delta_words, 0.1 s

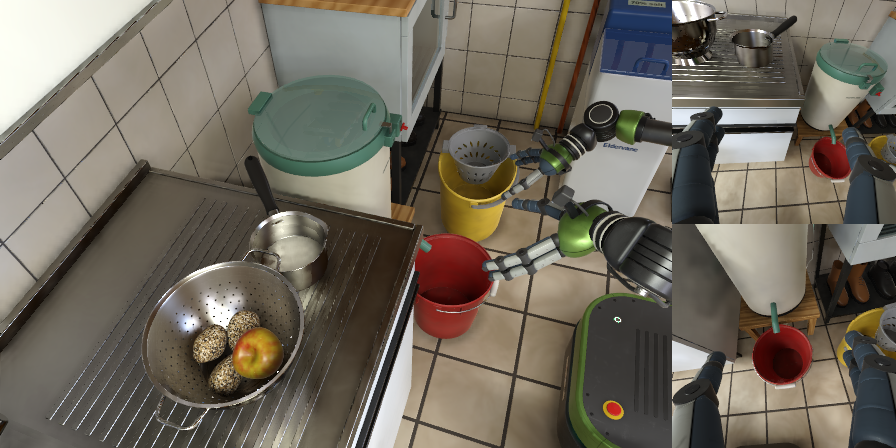R 357 985 967, -69 69 24, 39 7 92, 126, tips 0 -75 146, 12 74 147, -12 74 147. L 211 677 534, -76 53 38, 45 0 89, 126, tips 0 75 145, 12 -74 147, -12 -74 147. Camera 1627, -7 76 65, 100 9 0

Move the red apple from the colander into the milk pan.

R right 1 down 17 L down 1 tipaway 0
